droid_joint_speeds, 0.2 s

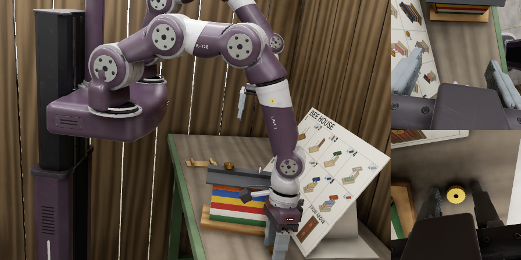R joints 13 58 20 80 0 22 -28, 483 -285 16, 0 0 -100, 27 -96 0, 45. L joints -12 15 32 90 40 47 -116, 428 1 250, -7 -46 -88, -99 16 -1, 94. Torso joints 819. Base. Camera 321 -1108 555, -6 95 -31, 99 9 9

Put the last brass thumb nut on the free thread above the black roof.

[0.01, -0.01, 0.01, 0.01, 0.03, -0.03, -0.03, 0.93, 0.00, 0.00, 0.00, 0.00, 0.00, 0.00, 0.00, 0.00, 0.000, 0.000, 0.000, 0.00]
